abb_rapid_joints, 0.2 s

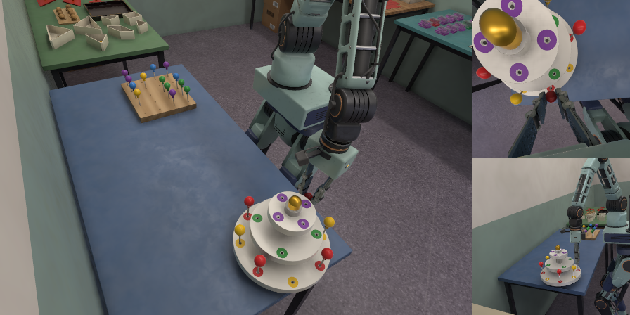R joints -65 27 -1 122 -3 32 55, 215 355 121, 3 -3 -100, 21 -98 3, 24. Torso joints 381. Base. Camera 648 637 701, -40 -59 -70, -86 51 7
MoveAbsJ [-65.5,26.7,-1.5,122.0,-3.3,31.9,55.1], vmax, fine, tool0;
g_MoveTo 24.0;
Set_torso [381.3];
Set_base [0.0,0.0,0.0];

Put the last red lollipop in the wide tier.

MoveAbsJ [-65.5,27.6,-1.5,122.1,-3.4,30.8,55.2], vmax, fine, tool0;
g_MoveTo 20.3;
Set_base [-0.1,0.0,0.0];
